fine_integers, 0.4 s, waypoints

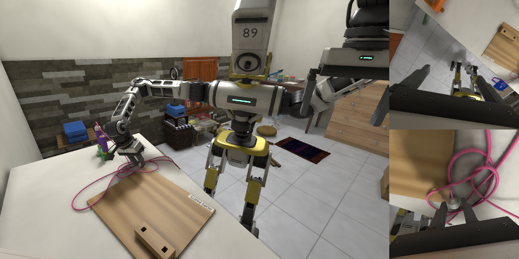R 330 -387 31, -29 18 -94, 9 -97 -22, 34. L 396 244 408, 0 0 -100, 0 -100 0, 110. Base. Camera 822 120 526, -82 -38 -43, -43 90 2
32959,-38712,3118,-29010,-1811,4134,3399,39636,24367,40822,31405,6,4,11000,0,0,0

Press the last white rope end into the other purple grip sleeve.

32716,-38478,2026,-29012,-1847,4097,3399,39645,24377,40816,31405,7,3,11000,-27,0,0
